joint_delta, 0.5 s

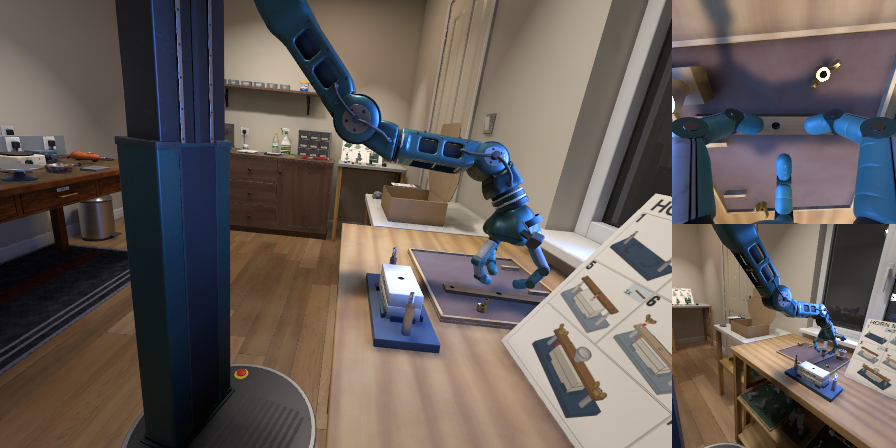R joints -11 32 53 -23 -51 -143, 610 65 44, 0 0 -100, -95 31 0, 50, tips 0 -33 138, 29 17 138, -29 17 138. Torso joints 765. Base. Camera 463 -604 309, -28 92 -29, 94 32 9

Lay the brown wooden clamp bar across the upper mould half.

R498572287433623597501t500500500i500500500m500500500 B500500500
